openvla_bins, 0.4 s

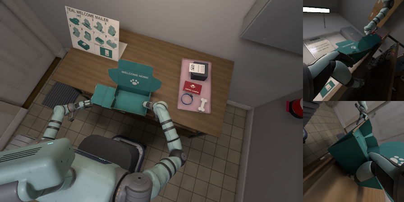R -27 32 1025, 7 4 100, -94 -33 8, 7, tips 13 33 103, 17 52 104, 4 53 103. L -438 27 1036, 68 -4 73, -63 47 62, 50, tips 13 -8 104, 18 -71 105, 4 -70 105. Base. Camera 1797, 1 -32 -95

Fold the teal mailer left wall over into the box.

128 128 128 128 128 128 0 128 128 128 128 128 128 128 127 127 148 116 90 127 134 155 158 128 128 128 128 128 128 128 127 129 128 128 128
